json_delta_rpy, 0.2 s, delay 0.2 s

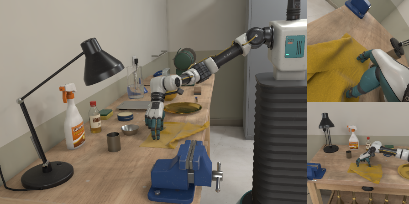R 467 -621 894, 1 0 -100, 100 -3 1, 90, tips 14 -6 124, 23 99 126, 7 99 125, -10 40 66, -21 39 60. Camera 1642 -343 1362, -94 -24 -26, -23 97 -6

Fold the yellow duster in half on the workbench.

{"arm": {"position": {"x": 0.6, "y": 31.9, "z": 0.0}, "rotation": {"roll": -0.1, "pitch": 0.2, "yaw": 0.7}, "grip": 0.93, "thumb": {"thumb_x": 1.1, "thumb_y": 0.6, "thumb_z": -0.2}}}
